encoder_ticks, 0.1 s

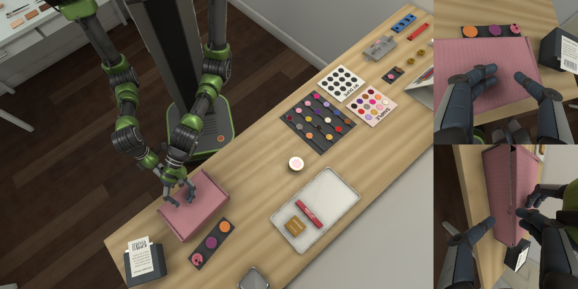R joints -9 3 109 6 -100 -28, 568 -74 94, 62 49 -61, 48 38 79, 37, tips 0 -26 146, 12 25 147, -12 31 148. L joints -26 11 94 17 -42 117, 655 -34 109, 67 4 -74, 29 -93 21, 28, tips 0 23 145, 12 -22 146, -12 -22 146. Torso joints 609. Base. Camera 821 146 941, -40 -3 -92, 15 98 -10
1941,2077,3285,2115,905,1734,37,0,-26,146,12,25,147,-12,31,148,1749,2172,3116,2241,1570,3374,28,0,23,145,12,-22,146,-12,-22,146,609,0,0,2048

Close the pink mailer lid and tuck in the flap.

2000,2077,3288,2122,948,1747,35,0,-26,145,12,25,147,-12,26,147,1748,2169,3093,2249,1594,3365,28,0,22,145,12,-22,146,-12,-22,146,609,0,0,2048
